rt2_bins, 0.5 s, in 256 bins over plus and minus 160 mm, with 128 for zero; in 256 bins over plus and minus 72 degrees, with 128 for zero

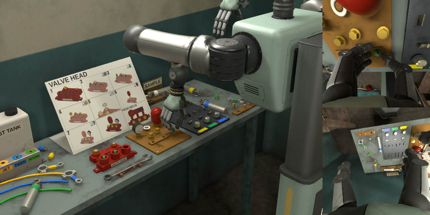R 476 -242 396, 0 0 -100, 0 100 0, 126, tips 0 -75 145, 23 74 147, 0 74 147, -23 74 147. L 480 90 37, 2 12 -99, -17 -98 -12, 20, tips 0 20 145, 23 -18 146, 0 -18 147, -23 -18 146. Base. Camera -693 1105 873, 70 -57 -43, -64 -77 -3

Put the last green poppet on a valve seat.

0 128 128 128 128 128 128 0 128 128 128 128 128 128 128 128 128 128 128 128 128 128 125 128 128 128 246 128 123 128 128 134 128 128 134 128 128 134 128 128 128 128
